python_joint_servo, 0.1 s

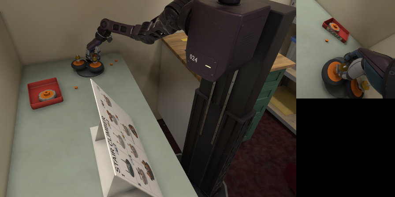R joints -20 49 62 52 68 -66 -55, 196 -681 105, -1 0 -100, 95 -33 -1, 22, tips 12 22 105, 21 57 106, 5 56 105, -8 33 55, -18 33 50. Torso joints 797. Base. Camera 629 371 746, -47 -60 -65, -80 61 2
arm.servo_j([-0.352, 0.852, 1.086, 0.912, 1.189, -1.151, -0.953])
arm.gripper.move(0.022)
arm.move_thumb(0.012, 0.022, 0.105)
arm.move_index(0.021, 0.057, 0.106)
arm.move_middle(0.005, 0.056, 0.105)
arm.move_ring(-0.008, 0.033, 0.055)
arm.move_little(-0.018, 0.033, 0.050)
torso.move(0.797)
base.move(0.000, 0.000, 0.000)

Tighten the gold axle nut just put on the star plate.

arm.servo_j([-0.318, 0.913, 1.070, 0.776, 1.274, -1.213, -1.161])
arm.gripper.move(0.006)
arm.move_thumb(0.014, 0.033, 0.102)
arm.move_index(0.019, 0.053, 0.104)
arm.move_middle(0.005, 0.053, 0.104)
arm.move_ring(-0.008, 0.034, 0.054)
arm.move_little(-0.018, 0.033, 0.049)
